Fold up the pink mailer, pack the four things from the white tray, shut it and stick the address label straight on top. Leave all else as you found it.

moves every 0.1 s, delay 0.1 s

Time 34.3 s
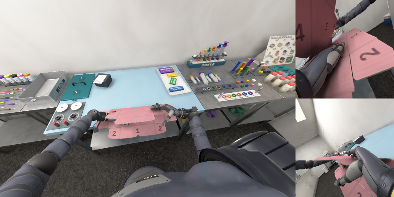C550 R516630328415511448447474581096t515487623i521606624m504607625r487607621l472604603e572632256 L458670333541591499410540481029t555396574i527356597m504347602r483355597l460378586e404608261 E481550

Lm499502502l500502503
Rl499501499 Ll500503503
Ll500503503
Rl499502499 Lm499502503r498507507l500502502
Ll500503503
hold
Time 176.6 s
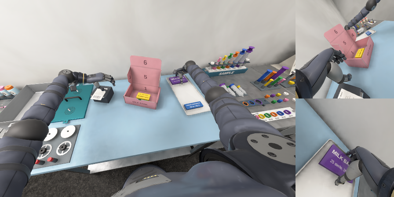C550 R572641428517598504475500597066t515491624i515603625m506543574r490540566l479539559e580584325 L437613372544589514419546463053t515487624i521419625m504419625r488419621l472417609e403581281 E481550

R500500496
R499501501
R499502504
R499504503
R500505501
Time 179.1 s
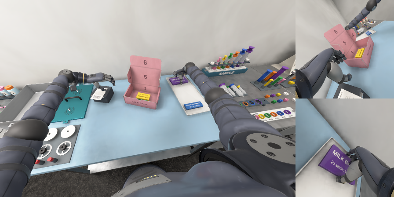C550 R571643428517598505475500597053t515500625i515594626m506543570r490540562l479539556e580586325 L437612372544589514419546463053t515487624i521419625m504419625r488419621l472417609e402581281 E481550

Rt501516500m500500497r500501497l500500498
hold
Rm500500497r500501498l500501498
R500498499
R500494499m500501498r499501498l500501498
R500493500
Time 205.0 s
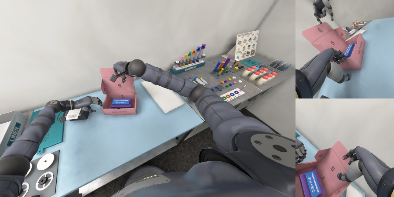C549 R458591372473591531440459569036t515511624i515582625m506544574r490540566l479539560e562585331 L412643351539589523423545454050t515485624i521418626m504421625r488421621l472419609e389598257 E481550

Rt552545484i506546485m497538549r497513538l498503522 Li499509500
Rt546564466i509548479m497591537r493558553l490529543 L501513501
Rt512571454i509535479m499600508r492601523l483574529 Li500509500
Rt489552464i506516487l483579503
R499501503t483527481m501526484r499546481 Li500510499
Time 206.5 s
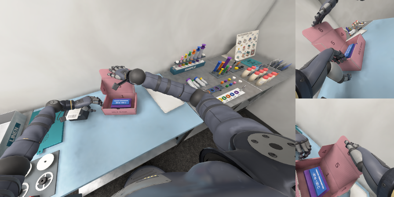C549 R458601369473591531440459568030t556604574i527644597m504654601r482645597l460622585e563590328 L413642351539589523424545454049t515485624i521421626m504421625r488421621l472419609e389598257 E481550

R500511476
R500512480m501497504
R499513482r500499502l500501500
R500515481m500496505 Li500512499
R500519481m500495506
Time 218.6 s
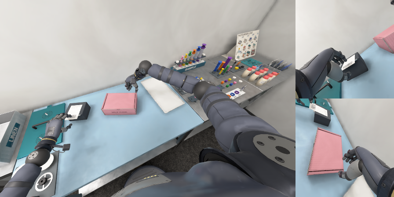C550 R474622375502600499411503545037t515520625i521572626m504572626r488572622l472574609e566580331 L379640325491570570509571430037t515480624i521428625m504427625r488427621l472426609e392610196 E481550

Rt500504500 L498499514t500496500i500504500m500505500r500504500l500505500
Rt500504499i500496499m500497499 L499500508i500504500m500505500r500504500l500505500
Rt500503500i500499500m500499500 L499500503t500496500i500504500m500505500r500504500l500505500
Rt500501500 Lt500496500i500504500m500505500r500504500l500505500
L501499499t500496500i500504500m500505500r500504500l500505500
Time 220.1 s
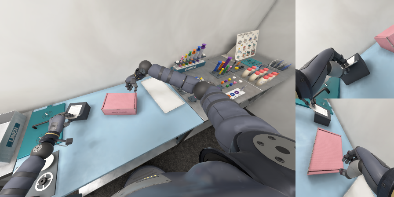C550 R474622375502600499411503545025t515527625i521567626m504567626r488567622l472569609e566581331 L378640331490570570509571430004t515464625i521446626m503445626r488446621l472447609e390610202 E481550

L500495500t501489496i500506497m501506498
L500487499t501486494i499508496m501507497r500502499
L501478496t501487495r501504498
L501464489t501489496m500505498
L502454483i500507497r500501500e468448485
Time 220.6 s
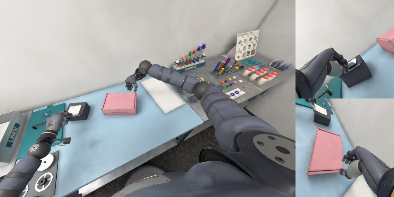C550 R474622375502600499411503545025t515527625i521567626m504567626r488567622l472569609e566580331 L378635330490570570509571430000t515459623i520448625m505449625r488451621l472451609e385604200 E481550

R501500499 L506451479e471443483
R501500499 L513456481e479450486
R501500499 L528471499501502500500e489478503
L540487518502502501500e498509521
L545497529503502502500e505529531
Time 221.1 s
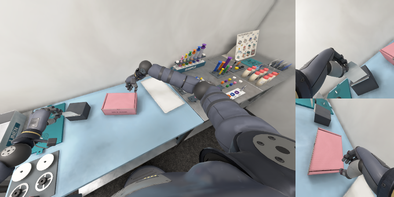C550 R474622375502600499411503545025t515527625i521567626m504567626r488567622l472569609e567581331 L384613323491570571508571430000t516460623i521449625m504449626r488452621l472451609e372581196 E481550

R500501500 L546500531503502501500
L547500530502502501500
L547500529502502501500
R501499499 L546500529502503502500
L546500530502503502500e521526540
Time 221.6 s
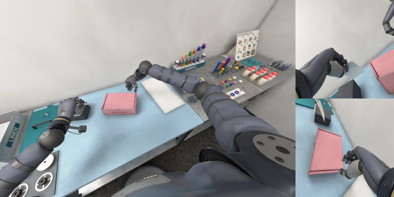C550 R474622374502600499411503545025t515527625i521567626m504567626r488567622l472569609e567581331 L409612338492567574504574433000t516460623i521449625m504449626r488452621l472451609e378598214 E481550

L546500530503502501500e524524540
R500500500 L546500529503502501500e527523539
R500500499 L546500529502502501500e530520538
L546500529502502501500e532517538
R501500499 L546500529502502501500e534514537
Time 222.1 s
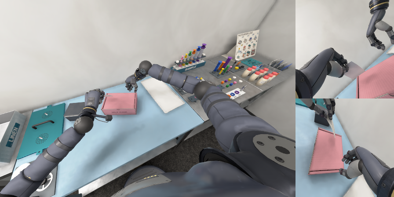C550 R474622374502600499411503545025t515527625i521567626m504567626r488567622l472569609e567581331 L434612355493563577500577436000t516460623i521449625m504449626r488452621l472451609e392611235 E481550

L542501527502502501500e532511533
L526500517502501501500
L509500505
hold
hold
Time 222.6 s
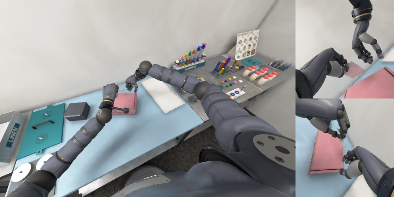C550 R474622374502600499411503545025t515527625i521567626m504567626r488567622l472569609e567581330 L451612366493561579497579439000t516460623i521449625m504449626r488452621l472451609e404616248 E481550

hold
hold
L501500501
hold
hold
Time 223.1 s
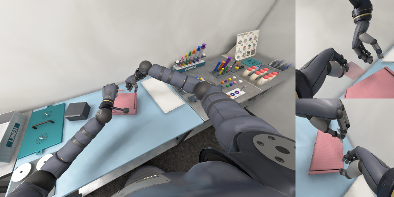C550 R474622374502600499411503545025t515527625i521567626m504567626r488567622l472569609e567581331 L451612366494561579497579439000t516460623i521449625m504449626r488452621l472451609e404616249 E481550

hold
L499503500500501499500
L499507501
L499511501
R498500501500499500500 L500512500t501491497i499507497r500501500
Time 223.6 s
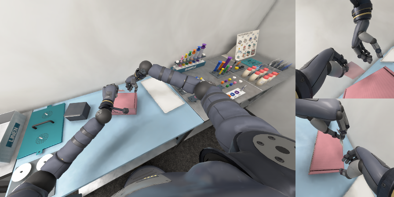C550 R475622374502600499411503545025t515527625i521567626m504567626r488567622l472569609e567581331 L450613366495561579497579439000t516460623i521449625m504449626r488452621l472451609e405616248 E481550

R490503502501494500500 L500512499
R480505504501489500500 L500509500
R474507504500487500500 L500507500
R473507505500487500500 L499507499
R473507504500488500500 L499509495501500500500
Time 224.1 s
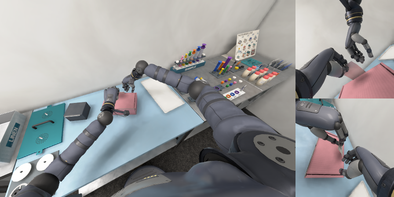C550 R467624375503600499406503533025t515527625i521567626m504567626r488567622l472569609e559581332 L450619366495561579497579439000t515460623i521449624m504449625r488453621l472451609e407618246 E481550

R474507503500490500500 L500510490503500500500
R475509501500494500500 L501512487504500500500e506509482
R476509500 L501512487505500500500
R481509500 L500514489505500500500
R488509500 L501515490504500500500
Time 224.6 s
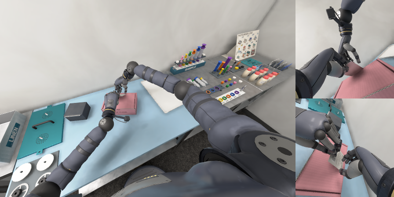C550 R455628377503600499402503518025t515527625i521567626m504567626r488567622l472569609e542581331 L450624362495557582497582442000t515460623i521449624m504449625r488453621l472451609e410623239 E481550

R494509500 L501515492504500500500
R497508500 L501516493504500500500
R497507500 L500516493504500500500
R497508499 L500515494504500500500
R498509499 L500510497
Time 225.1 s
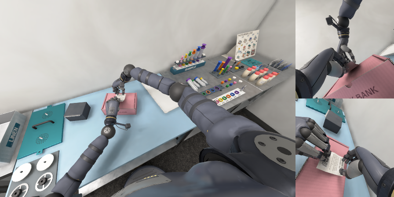C550 R449633377503600500402503519025t515527625i521567626m504567626r488567622l472569609e537582330 L451633357495550586497586450000t515460623i521449624m504449625r488453621l472451609e416627231 E481550

R500511500
R501511501
R501511500
R500507500m500501500 Lr500502499
R501507500500500500500
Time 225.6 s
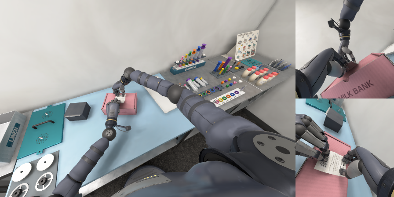C550 R449638377502600500402502519024t515527625i521566625m504565625r488567622l472569609e536584329 L451635356495548587497587451000t515460623i521449624m504449625r488453621l472451609e416628231 E481550

hold
Rm500503501
Ri500502501
Rm500503501
Ri500503501 L499501501
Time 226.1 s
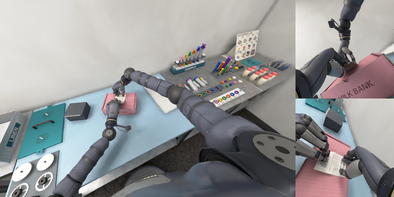C550 R449638377501600500402501519024t515527625i521565625m504565625r488567622l472569609e536585329 L451635357495548587497587452000t515460623i521449624m504449625r487454621l472451609e416628231 E481550

Rt500500499m500503501 L498502501
hold
Rm500503501
Ri500504500
hold
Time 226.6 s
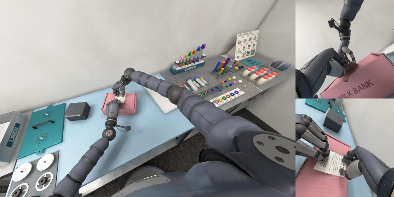C550 R448638377501600500402501519024t515527624i521566625m504566625r488567622l472569609e536585329 L450635357495548587497587452000t516460623i521449624m504449625r487454621l472451609e416628231 E481550

L499500501500500500500t500495499i500503499m500502499
Rt500500501 Lt501500500i500501500m500500501r500501500
Rt500503500i500501501m500501501 Lt500502500i500498500m500498500r500498500l500498500
Rt501508498i500497500m500499500 Lt500503500i500497500m500497500r500497500l500497500
Rt501513497i500494499m500497500 Lt500504500i500496500m500496500r500495500l500495500
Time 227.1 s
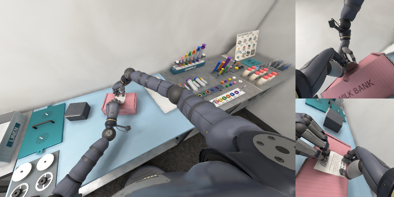C550 R449638377501600500402501519024t515527624i521566625m504567625r488567622l472569609e536585329 L450635356495548587497587452000t516461624i521448625m504449626r487454621l472450609e416628231 E481550

Rt501509498i500495499 Lt500506500i500494500m500492500r500492500l500492500
Rt499493502i500502501m500502501 Lt499506500r500492500l500490500
Ri500505502 Lt498506501i500496501r500491501
Ri500506502m500504502 Lt498505501r500493501l500495500
Rt500495501i500506502 Lt498504501i500498501
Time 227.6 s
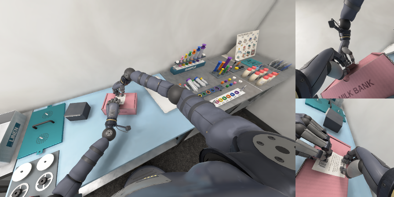C550 R449638377501600500402501519018t515531624i521563625m504565624r488567622l472569609e536585329 L450635356495548587497587452013t516468624i521441625m504440626r487443621l472439609e416628231 E481550

Ri500506501
Rt500499500i500506501m500503501 L499500501t499501500
Ri500507501 L499499499
L499499496t499499500
Ri500507501m500503502 L500499492
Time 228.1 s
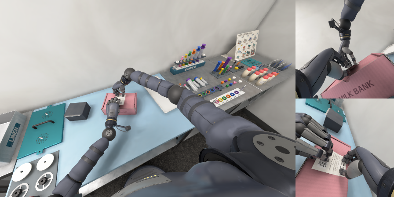C550 R449638377501600500402501519024t515527624i521565625m504567625r488567622l472569609e536585329 L450635356495548587497587452017t515472625i521440626m504440626r487439622l472437609e416628231 E481550

L500499489t500498500
L501499487
L501499486t501498499
Rm499502501 L501498485
Ri499503501 L501497481t502498499
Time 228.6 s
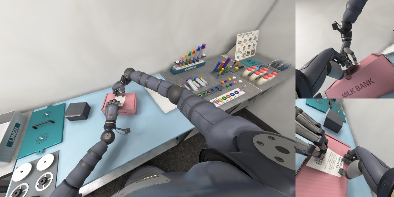C550 R448638377501600500402501518026t515527624i521569625m504567625r488567622l472569609e536585329 L450634351495548588497588452016t514471625i521440626m504440626r487439622l472437609e415628226 E481550

L497495484496501499500
Ri499501500 L490493493491502497500e492498489
L486491501487504496500e479490501
Ri500499500 L485492503485505496500
L482492504483505496500
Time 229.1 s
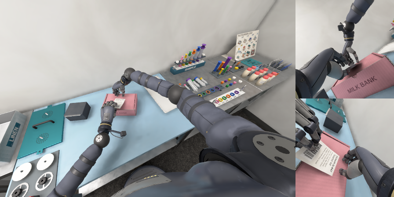C549 R448638377501600500402501519027t515527624i520570626m503567625r488567622l472569609e536585329 L447631346499558582498582442014t515469624i521440626m504440626r487439622l472437609e409626221 E481550

Rm500502501 L479494506480505495500
Ri501499500 L479496508477507495500t499500501
Ri501498500m501502501 L481499510475508499500
L482502512474509502500
Ri500497500 L483504515474510502500
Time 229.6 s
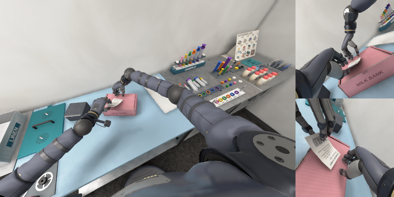C550 R448638377501600500402501519026t515526624i521569626m504567625r488567622l472569609e536585329 L438629348511583555494555417014t515469625i521440626m504440626r487439622l472437609e383602236 E481550

L484505516474509502500
L485506517476508502500t500500499
Ri500497500 L489509517479508502500
Ri500496500 L494513514487505501500
Rm499503501 L498516510
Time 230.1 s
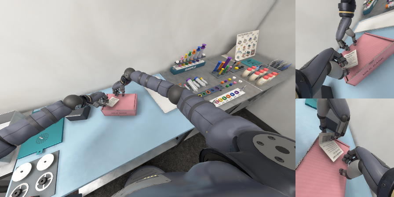C550 R448638377501600500402501519026t515526624i521568626m504567625r488567622l472569609e536585329 L429633354512599512477514404014t515469624i521440626m504440626r487439622l472437609e378577257 E481550

L500516505
R503507498i500496499m499502501 L500514503
R502508490e508501501 L501512502t502492498i500503499m500501500r500506500l500506500
R502508480 Lt502486497i500505498m500501500r500507500l500507500
R502508475i500502500m501500501 Lt502480495i500507498m500502500
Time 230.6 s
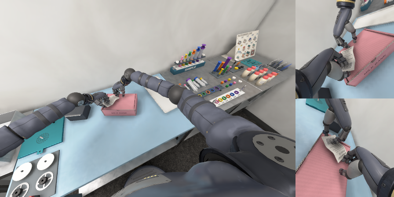C549 R449638376501600501402501519025t515526624i521564625m503568625r488567622l472569609e538585330 L428638357512599509476511404020t514476625i521440625m504442624r487440621l472438609e380578261 E481550

R501508473 Lt502478495i500508498
R500508473i500503500
R500507473
R500507473 Lt501483496
R501507475 L498511498497500499500t501485496i500506498
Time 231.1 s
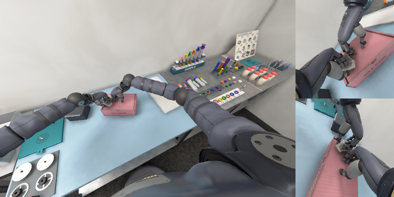C549 R449638362501600501402501519025t515526624i521566625m504566625r488567622l472569609e545588330 L428638357511599510475512404017t515474625i521440626m504443624r487443622l472444609e380578260 E481550

R500507484 Lt500487497i500505498m500499500
R500507494m501503501 Lt500489498i500504499
Lt500490498i500503499m500499501
Ri500501501
L498509499
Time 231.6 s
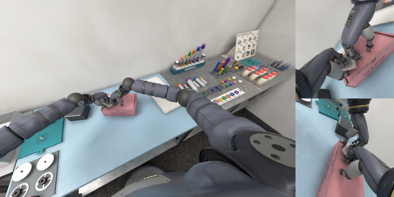C549 R449639355501600501402501519025t515526624i521567625m504566625r488567622l472569609e548590329 L428638357512599509475512404018t515474625i521441625m504443624r487444622l472444609e380578260 E481550

Rt501500500m500503502 L498506499t501484496i500506498m500501500
L498503500t501481495i499508498m500503499r500502500
L500499501l500501500
Rm499504502 L500497500r500501500
Lt501496499i500503499m500502500r500502500l500502500
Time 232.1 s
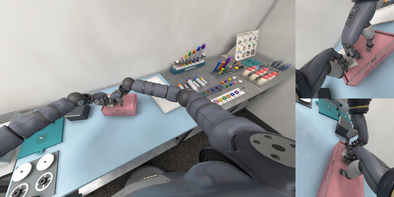C550 R449639355501600500402501519024t515526624i521565625m505565625r488567622l472569609e548589328 L428638356512599507475510404000t516458621i520447624m504444624r487447621l472444609e380578260 E481550

Ri501503501 Lt501496499i500504499
Ri501503501m499505502 Lt499504503i501501502m500501502r500502500l500502500
R500501501500500500500i501504501 Lt499503503m500502502
Ri500504500 L499501501t499501502i500503500m500503501
Lt500497501
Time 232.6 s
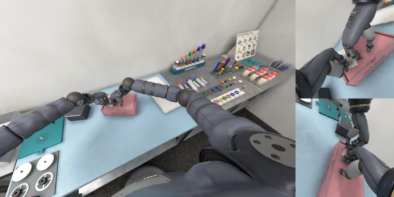C550 R449638355501600501402501519025t515527624i521567626m504567626r488567622l472569609e549589328 L428637356512599507476510404000t515460624i521447626m504446625r487449621l472447609e380577260 E481550

Ri500499500m500504501 Lt500497499i500504499m500501499
Ri500498500 Lt501491497i500506498m500502499
R500503500 Lt502488495i499508497m500503498
R500506500499500498500 L501499501t501496499i499503499m500501500
R501508499498500497500i500499500 L501497501
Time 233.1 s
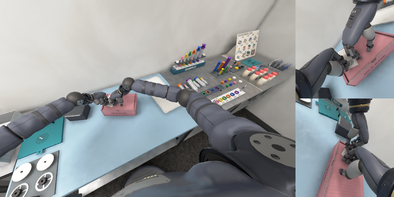C550 R449638355500600501402500519026t515527624i521568626m504567626r488567622l472569609e549590328 L428637356512599507476510404000t514458624i521450625m504449625r487449621l472447609e380577260 E481550

R502509499i500499500m500504501 L501497501
L500498501
hold
hold
hold
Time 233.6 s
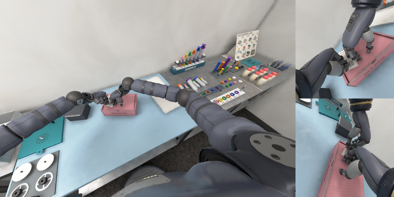C550 R449639355501600500402501519025t515527624i521567625m504567625r488567622l472569609e548589328 L429636356512599507476510404000t514459624i521449626m504449625r487449621l472447609e380577260 E481550

hold
Ri500499499m501503501
Rm501503502 Lt501497499i500503499
Ri500498500
Ri499500500
R502506499t500505499m500501501 L500500500t501498499i500501499m500499500r500499500l500499500
R502501499t499500500m500500501 L500496500t500510501i501489502m499488502r499489502l497489503
R504496499i500500501 L500493502t500527502i502470503m499475503r499471502l499477503
R509491502 L501491506499500501500t501535500i500468500m500467500r500468500l501467499
R515487504t500499500 L503492509499501502500i499478498m500477498l502479498
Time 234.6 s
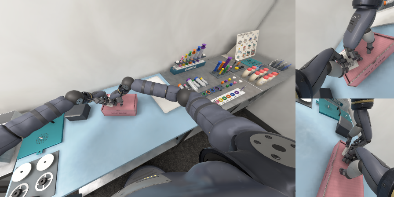C550 R450638354503600499402503519025t515528624i520567625m504567626r488567622l472569609e548589328 L429635356512599507476510404015t514468625i522437628m504438627r487438623l470436612e380576259 E481550

R521489505 L505495510499502502500i498487497m501486498r501489499l501487497
R525493507 L505500509498501503500m500493499r501493499l501494499
R528497507500501500500 L505501509498501503500
R528501506 L504501509499501503500i500499500m500498500
R521506505 L504502508499502503500r500499500l500498500
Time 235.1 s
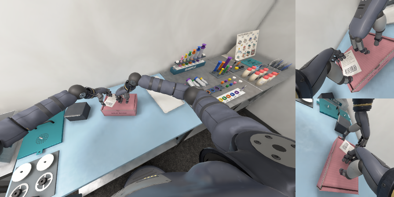C550 R461633358503600499402503519025t515527624i521567626m504567626r488567622l472569609e558587329 L431633361508600504473506404068t515495624i521412625m504412625r488412622l472411609e383575265 E481550

R512509504 L505502508499502503500
R506511502 L505502509498501503500
R504511501 L504502509498501503500
R502510501 L505501509498502503500
R501507501 L505501507499502503500
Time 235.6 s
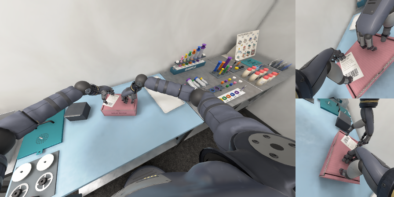C550 R468638359503600499402503520025t515527624i521567626m504567626r488567622l472569609e564589327 L433634366503600501470502404069t515495624i521412626m504411625r488410622l473411609e388574272 E481550

R501507500 L502501504
Ri501501500
hold
Ri501501500
R502506500m499502500 L500502501500499500500
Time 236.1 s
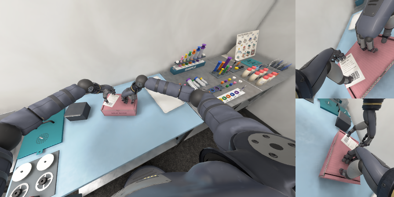C550 R467638360502600500402502520024t515527624i521566625m504565625r488567622l472569609e564589328 L434634368500600500469500405069t515495624i521412626m504411625r488410622l473411609e390574274 E481550

Ri500502500 L500506501500498500500
Rm499503501 L499510502500497500500
L499510502
L500507501
L500505501
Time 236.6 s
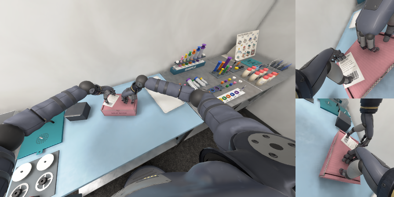C550 R467639360502600500402502520024t515527624i521566625m504566624r488567622l472569609e564590328 L433637368500600500472500404069t515495624i521412626m504411625r488410622l473411609e391576275 E481550

Ri500502501 L500504501500499500500
L499503501499496500500
Rm500502502 L498503501499493500500
L496503502500492500500
L496503501500492500500e500498502
